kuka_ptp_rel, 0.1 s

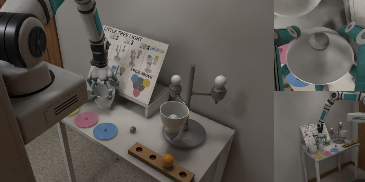R joints -23 70 83 0 27 100, 583 225 110, 0 0 -100, 23 -97 0, 110, tips 0 -63 146, 59 -19 146, 37 51 147, -37 51 146, -60 -19 146. Torso joints 870. Base. Camera -235 -526 845, 69 46 -55, 56 -83 0

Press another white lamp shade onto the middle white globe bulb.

PTP_REL {A1 0.84, A2 -2.59, A3 1.83, A4 -0.02, A5 0.73, A6 0.10}
GRIP(91.5)
SET_thumb({thumb_x 0.0, thumb_y 3.3, thumb_z -0.2})
SET_index({index_x -3.8, index_y 1.1, index_z -0.5})
SET_middle({middle_x -2.3, middle_y -3.0, middle_z -0.5})
SET_ring({ring_x 1.9, ring_y -3.2, ring_z -0.5})
SET_little({little_x 3.8, little_y 1.6, little_z -0.5})
